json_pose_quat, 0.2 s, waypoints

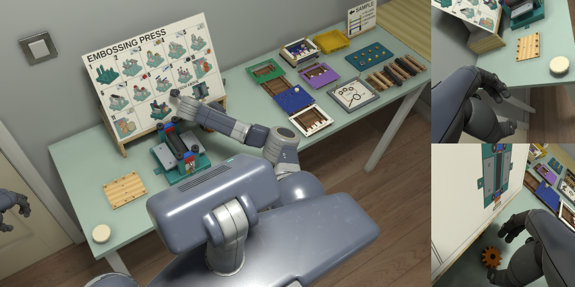R 613 -311 41, 9 -2 -100, 24 -97 4, 50, tips 15 14 125, 24 80 125, 6 79 126, -10 40 66, -21 39 60. L 482 357 202, 0 0 -100, -50 87 0, 33, tips 15 -23 124, 24 -71 126, 6 -71 126, -10 -40 66, -22 -39 59. Base. Camera -151 131 1124, 50 -30 -81, -52 -85 0
{"right": {"position": [0.613, -0.311, 0.041], "rotation": [0.015, 0.992, 0.119, 0.044], "gripper": 0.050, "thumb": [0.015, 0.014, 0.125], "index": [0.024, 0.080, 0.125], "middle": [0.006, 0.079, 0.126], "ring": [-0.010, 0.040, 0.066], "little": [-0.021, 0.039, 0.060]}, "left": {"position": [0.482, 0.357, 0.202], "rotation": [0.001, 0.258, -0.966, 0.001], "gripper": 0.033, "thumb": [0.015, -0.023, 0.124], "index": [0.024, -0.071, 0.126], "middle": [0.006, -0.071, 0.126], "ring": [-0.010, -0.040, 0.066], "little": [-0.022, -0.039, 0.059]}, "base": [0.000, 0.000, 0.000]}

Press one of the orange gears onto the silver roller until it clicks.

{"right": {"thumb": [0.014, 0.014, 0.125], "index": [0.024, 0.079, 0.125]}, "left": {"index": [0.025, -0.071, 0.125], "little": [-0.021, -0.039, 0.059]}}
